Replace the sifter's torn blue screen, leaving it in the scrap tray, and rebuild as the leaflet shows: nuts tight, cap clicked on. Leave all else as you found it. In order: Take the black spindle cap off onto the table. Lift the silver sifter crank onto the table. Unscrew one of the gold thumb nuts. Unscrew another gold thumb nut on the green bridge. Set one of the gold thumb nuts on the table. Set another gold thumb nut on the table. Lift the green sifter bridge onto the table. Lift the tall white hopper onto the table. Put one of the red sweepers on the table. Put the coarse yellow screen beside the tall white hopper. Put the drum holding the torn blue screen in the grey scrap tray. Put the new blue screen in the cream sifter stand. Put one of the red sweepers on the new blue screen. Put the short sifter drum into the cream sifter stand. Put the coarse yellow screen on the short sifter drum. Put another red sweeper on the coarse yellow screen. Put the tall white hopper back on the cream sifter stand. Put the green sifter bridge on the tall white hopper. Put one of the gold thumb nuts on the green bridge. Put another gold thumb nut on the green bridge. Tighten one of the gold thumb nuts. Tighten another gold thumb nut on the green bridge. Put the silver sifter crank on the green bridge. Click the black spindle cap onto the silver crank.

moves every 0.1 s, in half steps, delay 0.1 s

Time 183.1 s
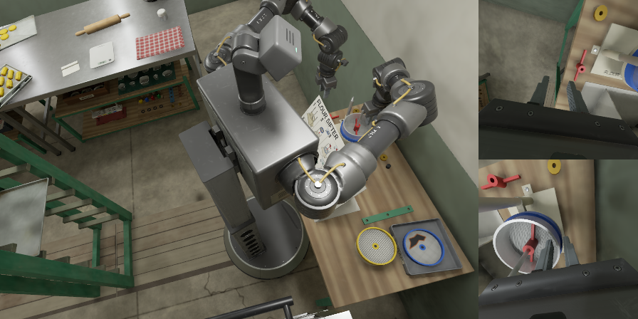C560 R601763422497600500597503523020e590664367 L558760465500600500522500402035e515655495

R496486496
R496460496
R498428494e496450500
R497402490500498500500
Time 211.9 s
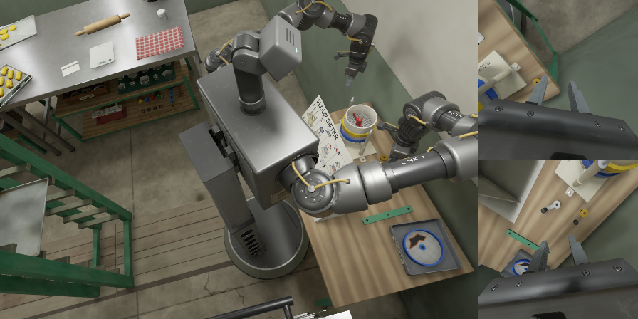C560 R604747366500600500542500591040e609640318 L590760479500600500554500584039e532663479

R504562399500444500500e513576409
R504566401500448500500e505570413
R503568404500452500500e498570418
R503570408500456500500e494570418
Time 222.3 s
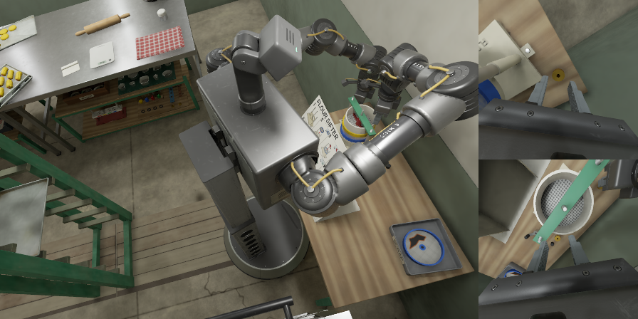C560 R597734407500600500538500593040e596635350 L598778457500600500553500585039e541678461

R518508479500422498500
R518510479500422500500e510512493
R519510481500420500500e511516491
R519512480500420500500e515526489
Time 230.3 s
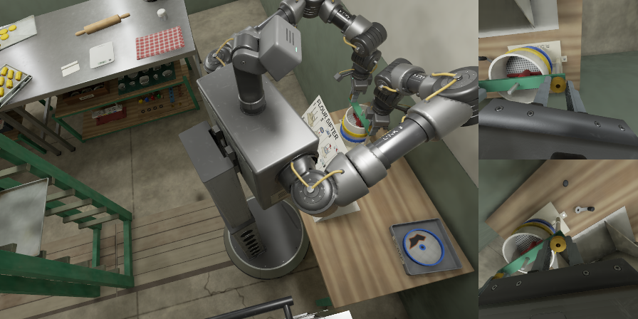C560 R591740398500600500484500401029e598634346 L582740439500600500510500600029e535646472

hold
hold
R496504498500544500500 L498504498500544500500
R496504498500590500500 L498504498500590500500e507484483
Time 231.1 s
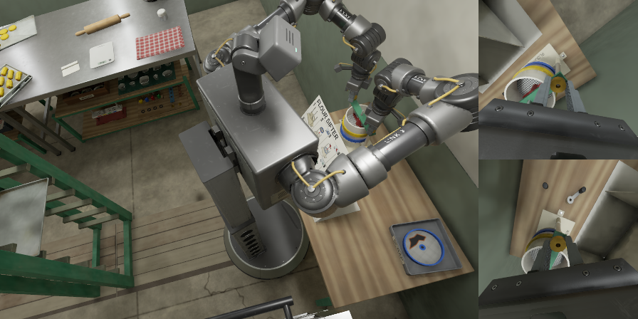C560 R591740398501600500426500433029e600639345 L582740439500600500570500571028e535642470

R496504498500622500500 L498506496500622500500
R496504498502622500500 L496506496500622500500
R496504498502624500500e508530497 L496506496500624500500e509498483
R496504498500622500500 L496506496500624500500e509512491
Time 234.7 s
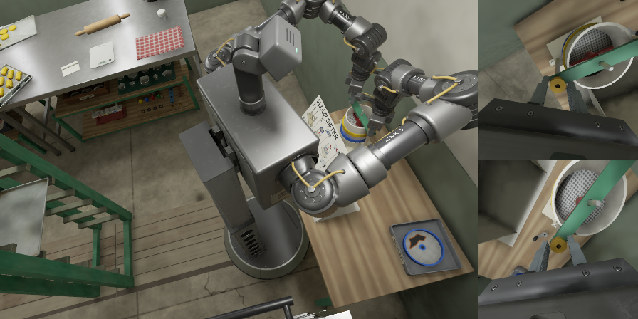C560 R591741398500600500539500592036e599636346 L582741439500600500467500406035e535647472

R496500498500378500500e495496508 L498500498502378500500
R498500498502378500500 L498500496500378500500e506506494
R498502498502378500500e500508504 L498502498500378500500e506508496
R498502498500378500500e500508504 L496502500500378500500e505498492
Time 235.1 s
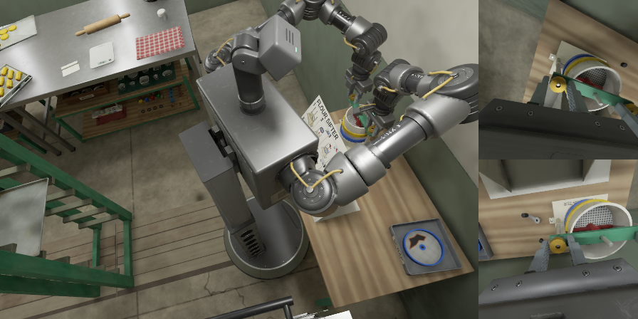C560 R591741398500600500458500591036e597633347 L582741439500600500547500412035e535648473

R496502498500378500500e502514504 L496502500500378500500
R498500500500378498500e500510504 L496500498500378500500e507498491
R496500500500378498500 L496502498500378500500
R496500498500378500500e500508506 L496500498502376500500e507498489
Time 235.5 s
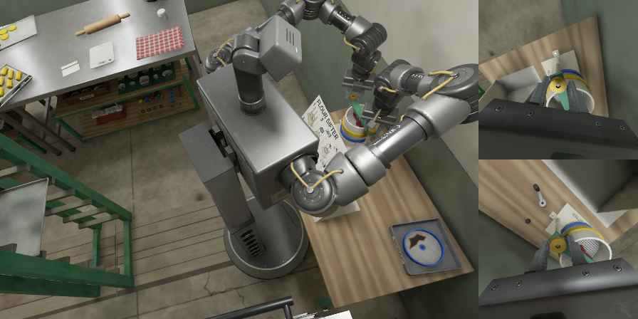C560 R591741398500600500405500531036e597633347 L582741439500600500597500475035e535648473

R496502498500378500500 L496502498500376500500
R498502498500378500500e506514502 L498500498500378500500e503502490
R498502498500376500500 L496502498500378500500e506508494
R498502500500376500500e504514502 L496500500500378500500e505500492
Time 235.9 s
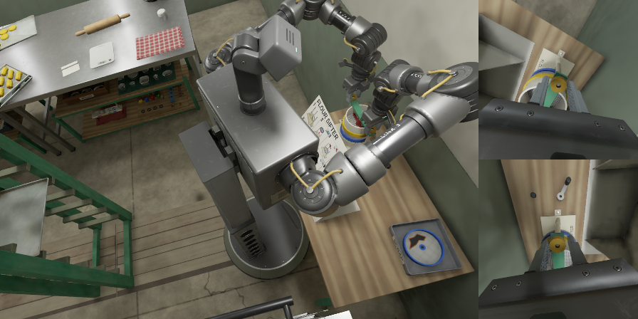C560 R591741398500600500413500451036e597633348 L582741439500600500584500555035e535648473

R498500498500378500500 L496502498500378500500e506506494
R496500498500386500500 L496502500500384500500
R496500498500422500500 L496500498500422500500
hold
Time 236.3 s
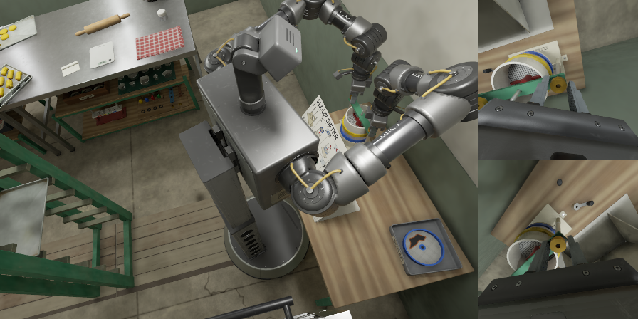C560 R591741398500600500477500403036e596632348 L582741439500600500517500599035e535648473

L496500500500494500500
L496502498
hold
R498500498
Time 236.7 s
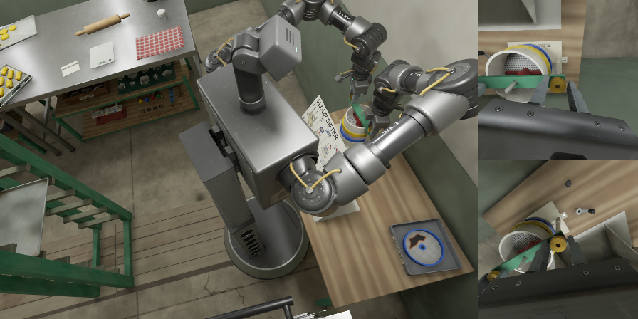C560 R591741398500600500491500400036e596631348 L582741439500600500502500600035e535649473

R498498498 L498498498
R500498498500500498464 L498498498500500500464
hold
hold
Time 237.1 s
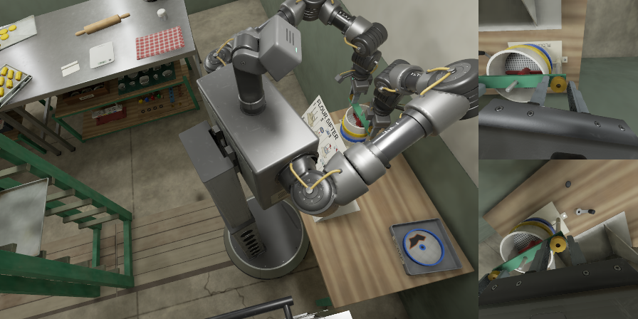C560 R592741398500600500491500400030e596631348 L582740439500600500503500600030e535649473

hold
R496500498500524500500 L496500498500524500500
R496500498500568500500 L496500498500568500500e507486485
R496500498500604500500 L496500498500606500500
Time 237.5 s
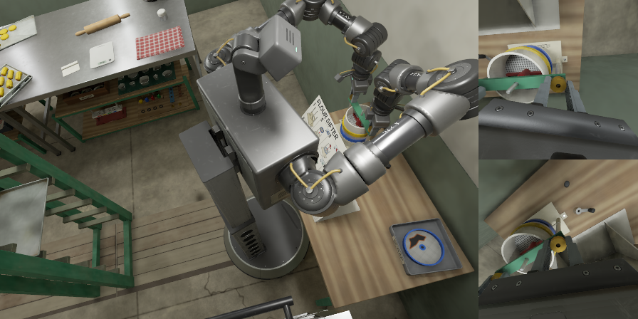C560 R592741398500600500481500402029e596631348 L582740439500600500513500599028e535649473

R496500498500620500500 L496502498500620500500
R496500498500622500500 L496502498500622500500
R496500498500622500500 L498502498500622500500e506476479
R496500498500622500500 L498502498500622500500
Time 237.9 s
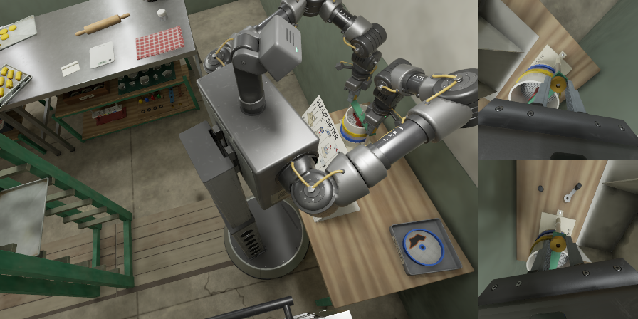C560 R591741398500600500417500445029e599636346 L582740439500600500580500560028e535644471

R496500498500622500500 L498502498500622500500
R498500498502622500500 L498502498500622500500
R498500498502622500500 L498502498500622500500
R498500498500624500500e508528497 L498502498500622500500
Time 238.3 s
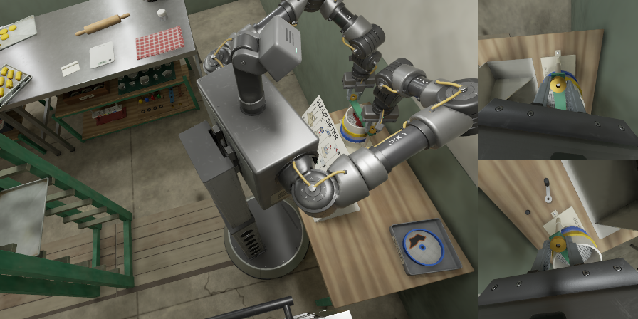C560 R591741398500600500403500524029e601641344 L582741439500600500598500482028e535639468

R498502498500622500500 L498502498500622500500e507498487
R498502498500622500500 L498502498500622500500e506510496
R498502498500622500500 L498502498500622500500e506512498
R498502498500622500500e500508504 L498502498500622500500e506510496
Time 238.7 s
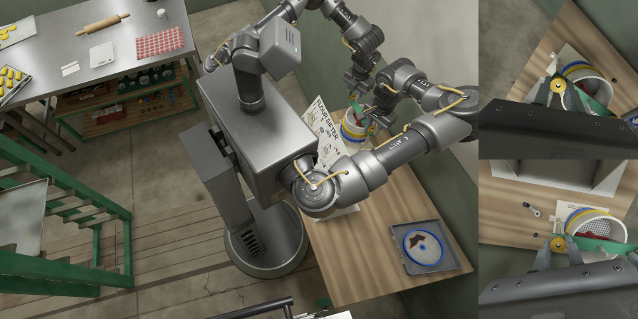C560 R591741398500600500452500588029e603646343 L582741439500600500553500415028e535636466

R498502498500622500500 L498502498500622500500e506512498
R498502498500622500500e496498506 L498502498500622500500
R498502498500622500500e498502504 L498502498500620500500e506510496
R498502498500622498500 L498502498500622500500e506510496
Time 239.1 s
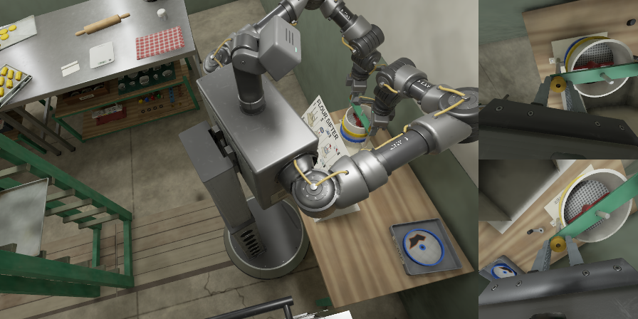C560 R591741398500600500532500595029e603647342 L582741439500600500474500403028e535636466

R498502498500622498500e498504506 L498502496500622500500e506516500
R498502498500622500500 L498502496500622500500
R498502498500622500500e498504504 L498502496500622500500e508510495
R498502498500622500500e498502504 L498502496500622500500e506512498
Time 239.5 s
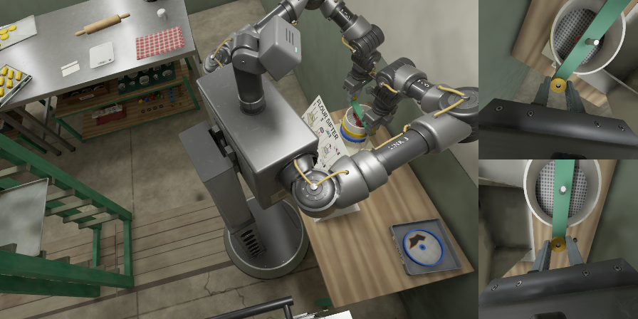C560 R591741398500600500591500541029e603647343 L582741439500600500411500454028e535636466

R498502498500620498500 L498502496500622500500e506514498
R498502498500622498500e500504502 L498502496500622500500
R498502498500622500500e498506506 L498502496500622500500
R498502498500598500510 L498502496500598500510
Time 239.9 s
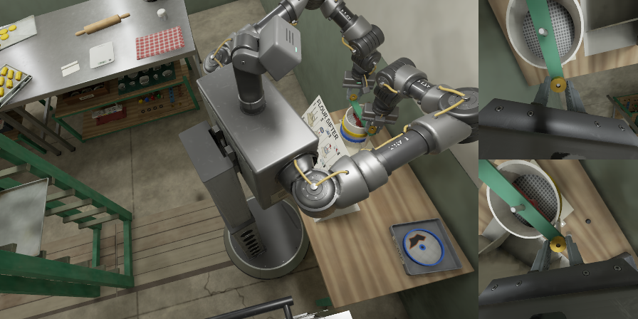C560 R591741398500600500592500461029e603647342 L582741439500600500406500534028e535636466

R498502498500554500507 L498502496500554500507
hold
R498502498500502498500 L496500500
hold
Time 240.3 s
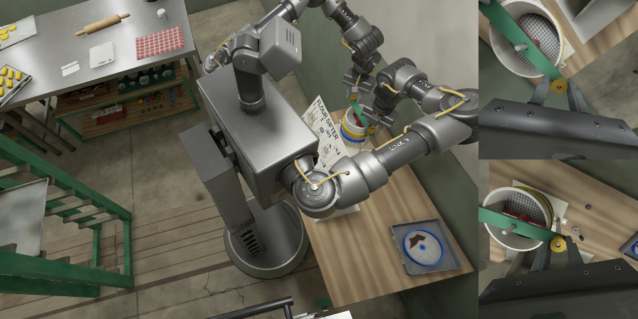C560 R591741398500600500573500432029e603648342 L582741439500600500423500564035e536633464

hold
hold
R496500498
R494500498500476500500 L496502500500474500500
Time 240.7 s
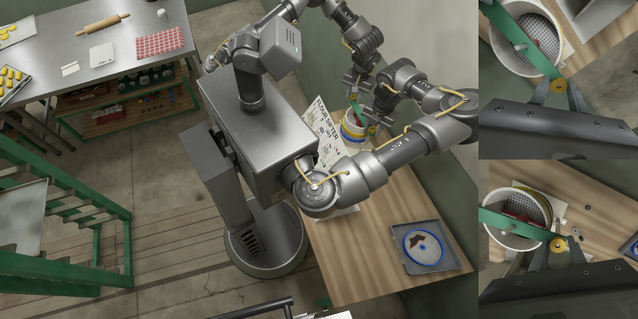C560 R592741398500600500574500432036e603648342 L582741439500600500423500563035e536633464

R494500498500432500500 L496502500500430500500
R496500500500394500500e493482509 L496502500500394500500
R498500500500380500500 L496500500500380500500
R498500500500376500500 L496502498500378500500
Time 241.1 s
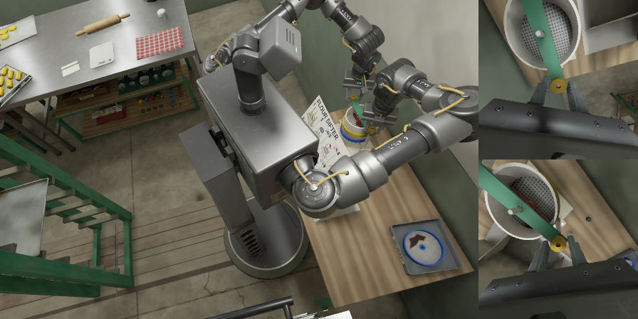C560 R591741398500600500597500475036e603646343 L582741439500600500402500519035e535636466

R496502498500378500500e489480513 L496500498500378500500
R496500498500378500500 L496502498500378500500
R498500498500378500500 L498500498500378498500
R498500498500376500500e487480515 L496502498500376500500
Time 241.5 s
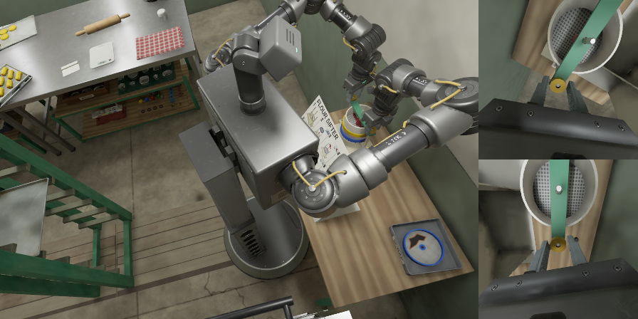C560 R591741398500600500584500554036e601640344 L582741439500600500419500441035e535641470

R498502498500376500500 L496502500500376500500
R496500500500378500500 L496502500500378500500
R496500498500378500500 L496502500502378500500e506520498
R496500498500378500500 L496500498502378500500e507508491
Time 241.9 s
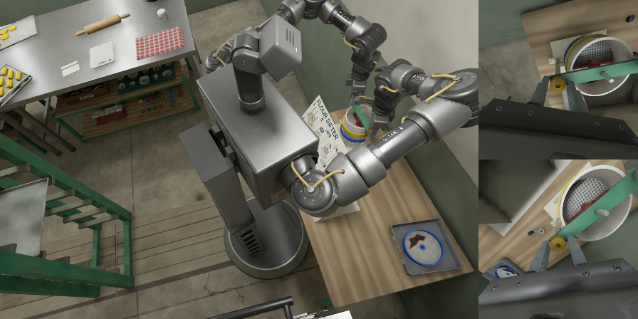C560 R591741398500600500517500599036e599636346 L582741439500600500490500401035e535647473

R498502498500376500500e495498508 L498500496500376500500e507502489
R498500498500378500500e500508504 L498500496500378500500e505504492
R496502498500378500500e504512502 L498502498500378500500e506504494
R498502498500378500500 L496502500500378500500e506504494
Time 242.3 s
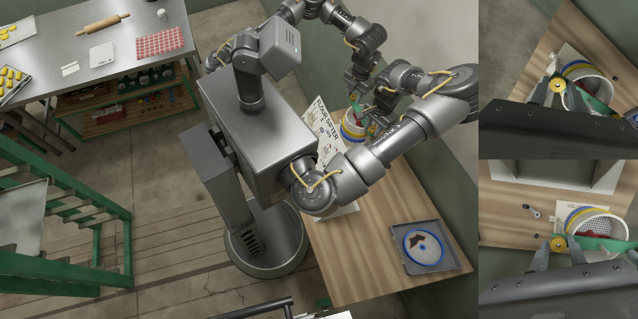C560 R591741398500600500438500579036e597633347 L582741439500600500566500425035e535648472

R496502498500378500500e502510504 L496502500500378500500
R496500500500378500500 L494502500500378500500e506508494
R496500500500378500500e506514500 L496502498500376500500e506508494
R498500498500376500500 L498500498500376500500e505500492
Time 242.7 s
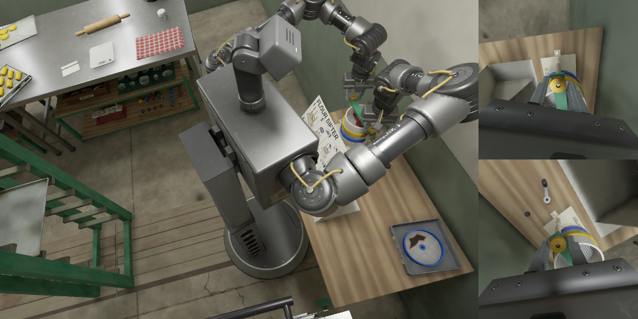C560 R591741398500600500400500508036e597633348 L582741439500600500600500498035e535648473

R498502496500376500500e506516500 L496500498500378500500e506508494
R498502498500376500500 L496500498500378500500e505502492
R496502500500378500500e504512502 L496500498500376500500
R496500500500378500500 L496502500500378500500e507506491
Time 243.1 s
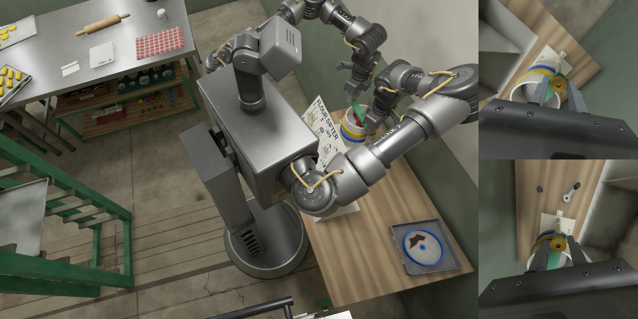C560 R592741398500600500428500431036e597633347 L582741439500600500568500573035e535648473

R496500498500378500500 L496502500500378500500e506508494
R498500498500402500500 L496502498500402500500
R498500498500446500500 L496500498500446500500
hold
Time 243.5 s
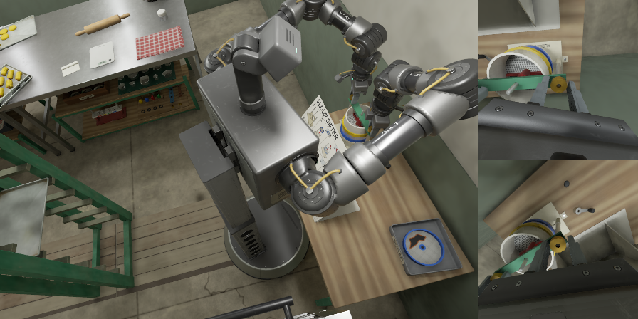C560 R591741398500600500492500400036e596631348 L582741439500600500502500600035e535648473

R498502498
hold
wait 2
R496500498500500500464 L496502498500500500464
hold
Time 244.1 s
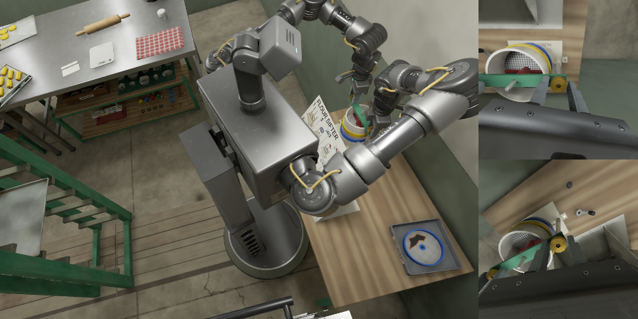C560 R592741398500600500495500400036e595630348 L582741439500600500500500600035e535649473

hold
hold
R498502498500526500500 L498500498500524500500
R498502498500570500500 L498500498500568500500
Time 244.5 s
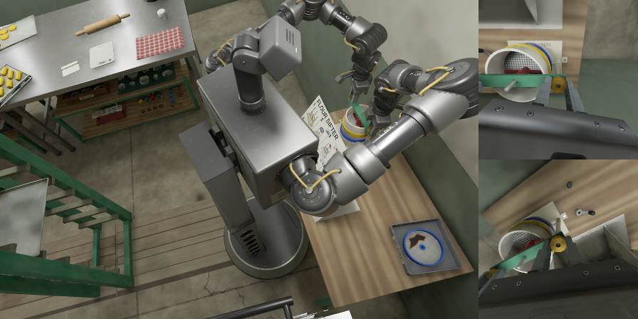C560 R591741398500600500494500400029e595630348 L582741439500600500501500600027e535649473

R498502498500606500500 L498500498500604500500e507480483
R498502498500620500500 L496500498500620500500
R498502498500622500500 L496500498500622500500
R498502498500622500500 L496500498500622500500e508480479
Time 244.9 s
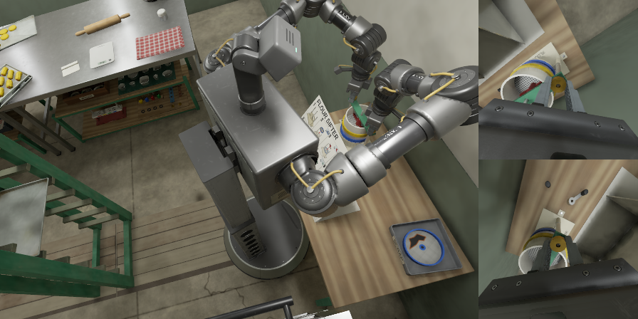C560 R591741398500600500431500427029e598634347 L582741439500600500564500577026e535645471

R498502498500622500500 L498502498500622500500
R498502498500622500500 L498502498500622500500
R498502498500622500500 L498502498500622500500e508478475
R498502498500622500500 L498502498500622500500e508484477
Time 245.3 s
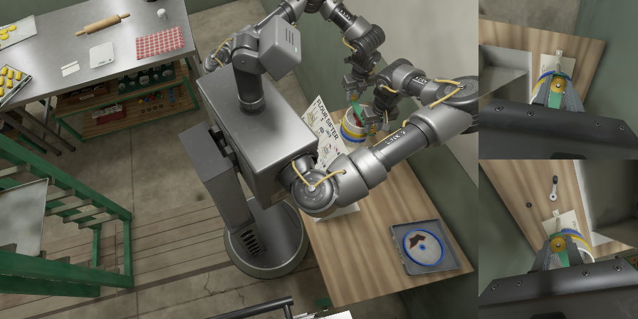C560 R591741398500600500400500502029e601640344 L582741439500600500600500505026e535640469

R498502498500622500500 L498502498500622500500e507496485
R498502498500624500500 L498502498500624500500e506506494
R498502498500622500500 L498502498500622500500e508510493
R498502498500622500500 L498502498500622500500e506510496
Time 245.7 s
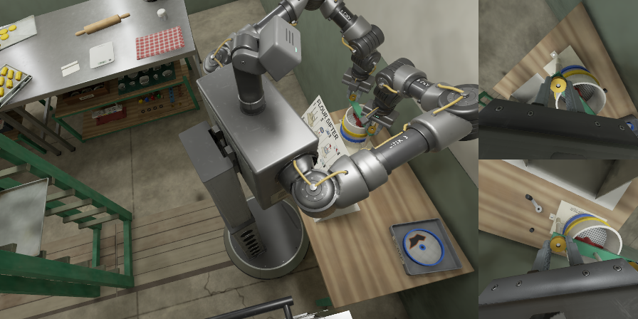C560 R591741398500600500434500575029e603645343 L582741439500600500571500429026e535637467

R498502498500622500500e500508504 L498502498500624500500e507508491
R498502498500624500500 L498502498500624500500e508510493
R498502498500624500500e498504506 L498502498500622500500e506506494
R498502498500622500500e498504506 L498502498500622500500e506512496
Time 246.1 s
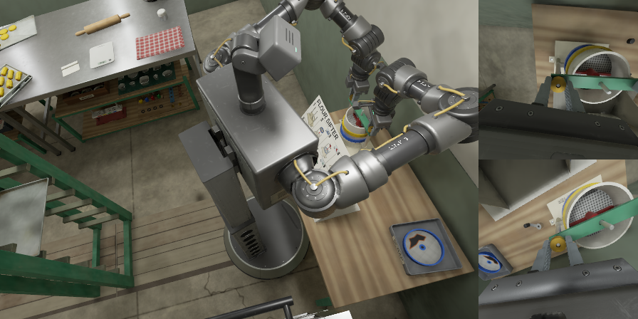C560 R591741398500600500511500599029e603647342 L582741439500600500495500400026e535636466

R498502498500622500500 L498502498500622500500e506514498
R498502498500622498500e496500506 L498502498500622500500e508514495
R498502498500622498500 L498502496500622500500e508510493
R498502498500622500500e498504506 L498502496500622500500e507508491
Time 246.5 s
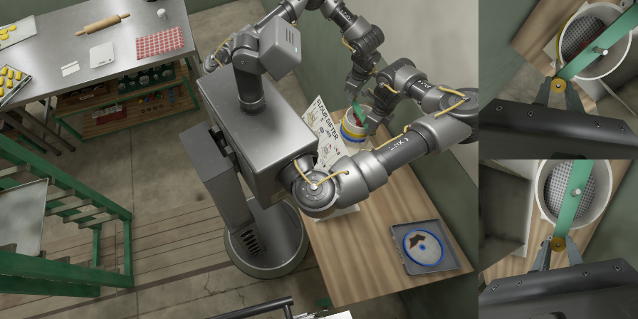C560 R591741398500600500580500559029e603647342 L582741439500600500423500436026e535637467

R498502498500624500500e498504504 L498502496500624500500e506508496
R498502498502622500500 L498502496500622500500e507506491
R498502498500622500500e498506506 L498502496500624500500
R498502498500622500500e498506506 L498502496500624500500
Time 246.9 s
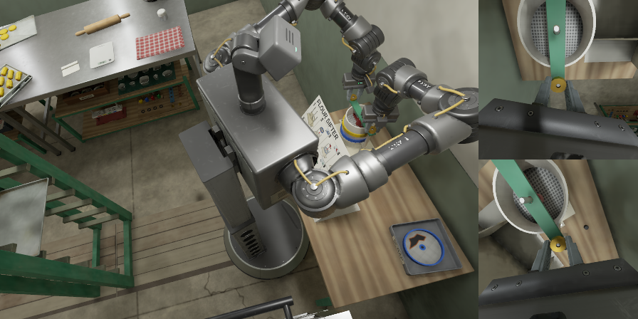C560 R591741398500600500598500481029e603647342 L582741439500600500401500513026e535636466

R498502498500598500510 L498502496500598500510
R498502498500556500507 L498502496500554500509
hold
hold
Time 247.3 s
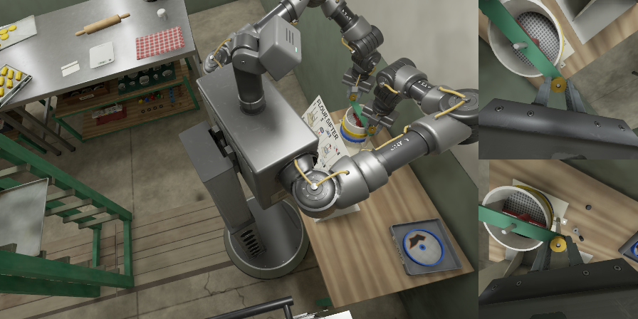C560 R592741398500600500573500432035e604648342 L582741439500600500422500563035e536633463

L496500500
hold
R494500500500474498500 L496500500500476500500
R496502500500430498500e495490508 L496502500500432500500
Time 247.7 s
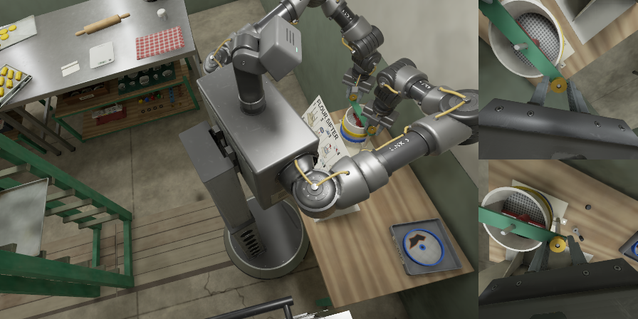C560 R592741398500600500574500433036e604648342 L582741439500600500422500562035e536633463

R496502498500394500500 L496502500500394500500
R498500498500380500500e491480511 L496502500500378500500
R496500500500378500500 L496502498500376500500
R496500498500378500500e489478513 L496502498502378500500
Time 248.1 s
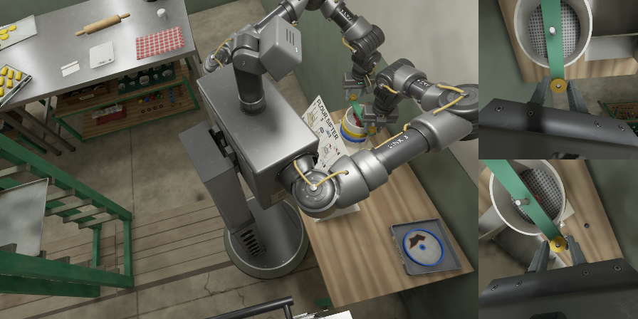C560 R592741398500600500600500496036e603645343 L582741439500600500400500498035e535637467

R496500498500378500500 L496502498502378500500
R498500498500376500500 L498500498502378498500
R498502498500378500500e487480515 L496502498500378498500
R498502498500378500500 L496502500500378500500
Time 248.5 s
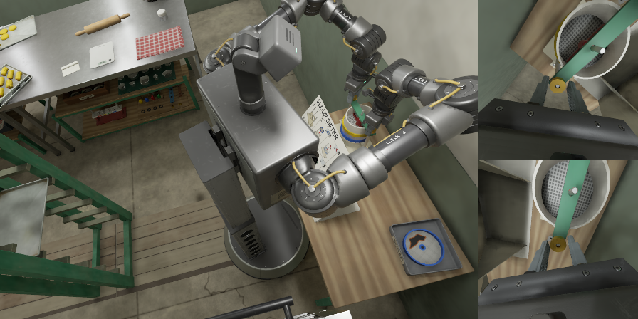C560 R591741398500600500570500571036e601640345 L582741439500600500434501425035e535643470

R498500500500378500500 L496502500500378500500
R496500500500378500500 L496500498500378500500e504528502
R496500498500378500500 L498500498500378500500e506508494
R496500496500378500500e495498508 L498502498500378500500
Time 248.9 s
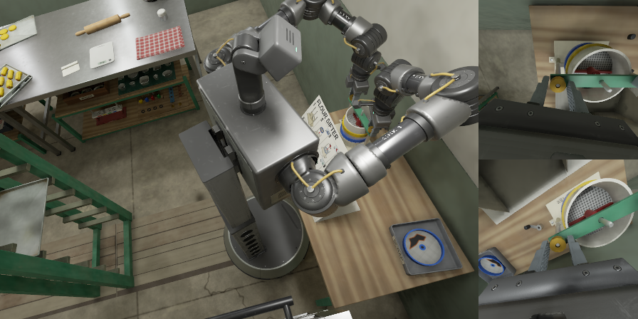C560 R591741398500600500495500600036e598635347 L582741439500600500511500401035e535648472

R498500498500378500500e500506504 L498500498500378500500e505502492
R498502498500378500500e504514502 L496502498500378500500
R498502500500378500500e502510504 L496500500502378500500e505500492
R496502500500378500500e502510504 L496502498500378500500
